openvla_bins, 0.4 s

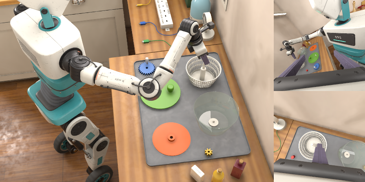R 322 -138 1606, 42 48 77, 22 77 -60, 0. L -206 -479 1646, 24 95 -19, -91 29 28, 128. Base. Camera 2299, -6 -61 -79

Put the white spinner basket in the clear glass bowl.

130 117 152 127 113 109 80 128 128 128 128 128 128 255 128 128 128
